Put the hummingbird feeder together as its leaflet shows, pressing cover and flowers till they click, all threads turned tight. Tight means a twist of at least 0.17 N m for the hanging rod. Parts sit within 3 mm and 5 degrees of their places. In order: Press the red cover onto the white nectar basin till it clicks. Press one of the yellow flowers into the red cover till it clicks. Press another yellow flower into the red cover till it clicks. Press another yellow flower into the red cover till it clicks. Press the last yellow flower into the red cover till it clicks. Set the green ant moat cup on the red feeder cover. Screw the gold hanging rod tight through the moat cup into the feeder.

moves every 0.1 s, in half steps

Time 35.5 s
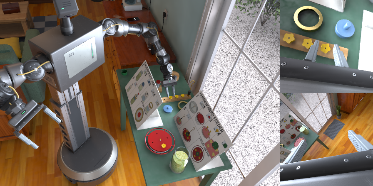C546 R427683369573560468453509412110e319664390 L579820547522572434405500469038e529720616

L500522500
L498512500
hold
L500500500
hold
L502498500500500500478
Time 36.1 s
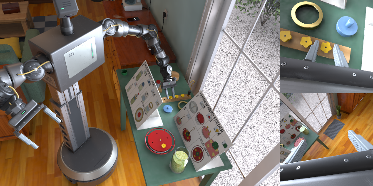C546 R427683369573560468453509412110e319664390 L579823547522572434405500468038e529723615

hold
L500500500
hold
hold
hold
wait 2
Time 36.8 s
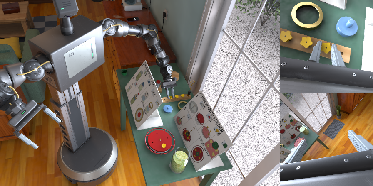C546 R427683369573560468453509412110e319664390 L579823547522572434405500468026e529723615

L500484500
L500468498
L502452479500496500500
L503444456500492502500
L508434433500486502500
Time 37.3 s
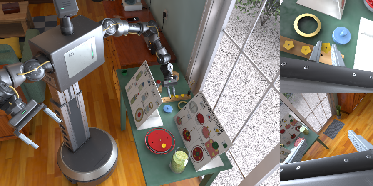C546 R427683369573560467453509412110e319664390 L579812541525572435407500464026e530717617

L511432418502480502500e519476486
L515436409502472502500
L520442404502466502500
L522450403504460501500
L526452402504456501500
